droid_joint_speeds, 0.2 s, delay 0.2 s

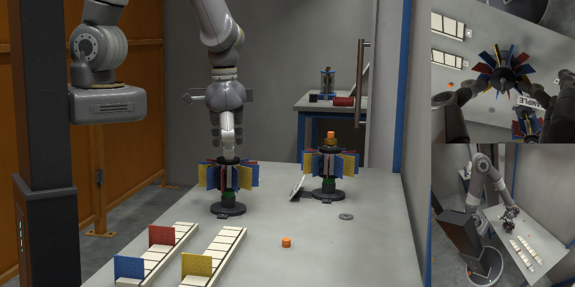R joints 47 15 -4 139 -2 26 -123, 290 -278 1009, 5 -4 -100, 48 88 -1, 59, tips 0 -42 167, 30 114 165, 0 40 168, -30 117 163. Torso joints 871. Base. Camera -358 -1433 1296, 46 87 -20, 88 -47 0

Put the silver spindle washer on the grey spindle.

[-0.05, -0.21, -0.06, -0.01, -0.12, 0.25, 0.06, 0.74, 0.000, 0.059, -0.037, 0.000, 0.005, -0.004, 0.000, -0.057, -0.040, 0.000, 0.004, -0.005, 0.000, 0.000, 0.000, 0.00]
